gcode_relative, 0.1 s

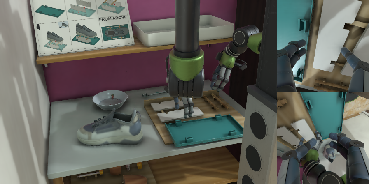R 395 -35 947, -7 44 -90, -97 17 16, 30, tips 0 -24 145, 12 23 147, -12 23 147. L 473 75 810, -9 -1 -100, 99 12 -9, 84, tips 0 53 146, 12 -48 147, -12 -48 147. Base. Camera -628 509 1458, 89 -19 -42, -23 -97 -5

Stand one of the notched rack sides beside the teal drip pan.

T2 G91 G1 X3.0 Y6.6 Z-1.5 A-0.1 B-1.0 C-1.3 S80.7
